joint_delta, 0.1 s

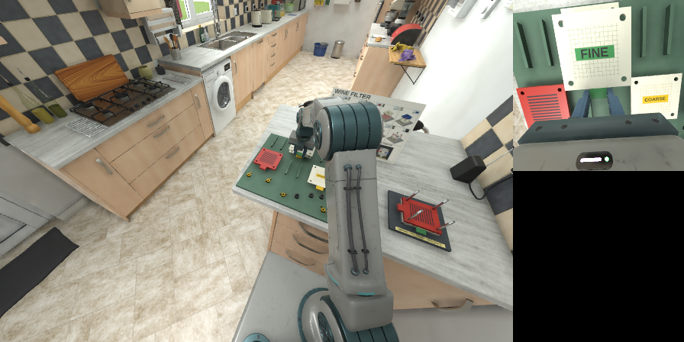R joints -33 41 -12 84 5 46 22, 629 246 91, 18 0 -98, -2 -100 0, 31. Torso joints 581. Base. Camera -6 183 669, 59 27 -76, 42 -91 0

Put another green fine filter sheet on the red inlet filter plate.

R541446502586498467452484 B500500500
